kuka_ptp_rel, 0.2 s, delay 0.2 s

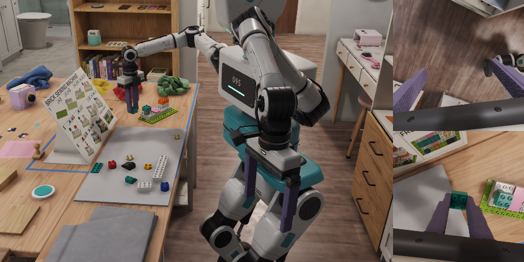R joints 61 100 -73 91 95 -79 53, 311 -614 94, 0 0 -100, -88 -48 0, 30. L joints 143 -10 117 103 40 71 110, 355 471 286, 0 0 -100, 0 -100 0, 128. Torso joints 302. Base. Camera 838 1064 861, -41 -79 -45, -89 45 1

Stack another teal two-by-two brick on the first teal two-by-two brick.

R: PTP_REL {A1 -0.50, A2 3.79, A3 -2.12, A4 -1.15, A5 2.03, A6 1.60, A7 -3.77}
R: GRIP(0.1)
